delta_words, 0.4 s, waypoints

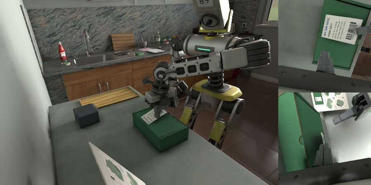R 96 441 744, -61 21 -76, -20 -97 -11, 0. L 57 402 623, -9 99 13, 88 2 47, 0. Base. Camera 549, -2 42 91, 100 6 0

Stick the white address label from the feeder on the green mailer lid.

R right 4 down 15 away 2 tipaway 0 close 1 L left 7 up 1 near 6 tipnear 1 ccw 1 tipright 2 B500500500
